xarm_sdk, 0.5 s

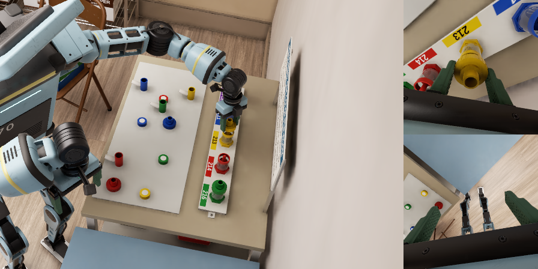R 495 -62 426, 0 0 -100, 0 -100 0, 110. L 452 649 112, 12 -2 -99, 20 98 0, 50. Base. Camera 1117 -453 1534, -38 53 -76, 73 68 11
right.set_servo_cartesian([495.0, -62.0, 425.8, -180.0, 0.0, 0.0])
right.set_gripper_position(850)
left.set_servo_cartesian([452.2, 648.8, 112.4, -180.0, 6.8, 168.6])
left.set_gripper_position(389)
base.move(0.0, 0.0, 0.0)

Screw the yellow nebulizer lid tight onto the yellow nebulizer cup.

right.set_servo_cartesian([494.9, -62.0, 425.8, -180.0, 0.0, 0.0])
left.set_servo_cartesian([453.1, 648.7, 93.3, -180.0, 6.7, 168.6])
left.set_gripper_position(344)
base.move(-0.2, 0.1, 0.0)
